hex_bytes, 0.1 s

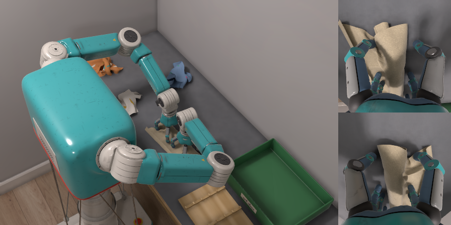R 103 1468 1063, 5 100 5, -98 4 19, 100, tips 0 -56 123, 57 0 123, 0 57 123, -56 0 123. L 33 1469 1158, 6 100 3, 20 -4 98, 99, tips 0 56 123, 57 0 123, 0 -56 123, -56 0 123. Base. Camera 1484, 1 76 65, 100 -2 0

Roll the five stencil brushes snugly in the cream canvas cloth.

8008008008008008003188007E880081B8008038008198047E980080080080080080080080032680081680280C8008058007EF8007EC800803800800800
